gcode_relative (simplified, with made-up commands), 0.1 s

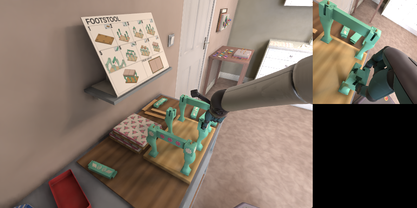R 485 -103 195, 20 -3 -98, -22 -97 -1, 19, tips 15 23 124, 15 69 125, 6 45 63, -10 43 56, -22 42 51. Base. Camera 506 487 659, 30 -78 -55, -93 -36 1

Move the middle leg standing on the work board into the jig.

G91 G1 X0.2 Y-0.1 Z1.0 A0.0 B0.0 C0.0 S6.1
M100 (thumb) -1.0 -10.1 2.0
M100 (index) -1.8 10.1 2.1
